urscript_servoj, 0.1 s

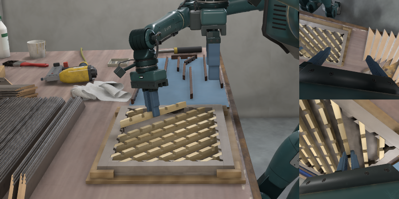R joints 81 0 -92 64 -88 80 18, 478 76 48, -12 13 -98, 69 -70 -18, 11. L joints 2 96 21 115 105 -108 27, 328 420 266, 0 -1 -100, 1 100 -1, 110. Torso joints 367. Base. Camera 380 1418 516, 8 -95 -30, -100 -7 -4
servoj([1.4054, 0.0050, -1.6065, 1.1179, -1.5388, 1.4019, 0.3212]) # right
rq_move(229) # right
servoj([0.0316, 1.6670, 0.3635, 1.9994, 1.8390, -1.8785, 0.4799]) # left
rq_move(0) # left
set_torso([0.367])
set_base([0.000, 0.000, 0.0000])

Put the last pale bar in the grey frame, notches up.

servoj([1.3981, 0.0054, -1.6093, 1.1080, -1.5413, 1.3957, 0.3109]) # right
rq_move(255) # right
servoj([0.0288, 1.6703, 0.3629, 1.9978, 1.8401, -1.8749, 0.4785]) # left
set_base([0.000, 0.000, 0.0001])
